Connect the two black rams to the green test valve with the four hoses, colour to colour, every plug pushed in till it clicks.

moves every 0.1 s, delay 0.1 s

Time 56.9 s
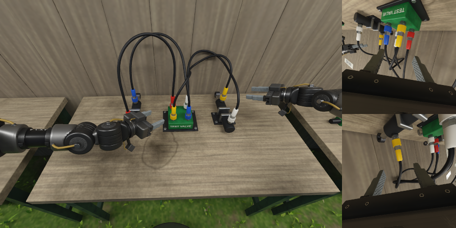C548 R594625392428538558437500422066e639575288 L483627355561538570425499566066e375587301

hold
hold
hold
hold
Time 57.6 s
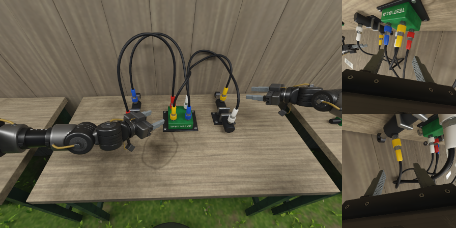C548 R594625392428538558437500422066e639575288 L483627355561538570425499566066e375587302

done
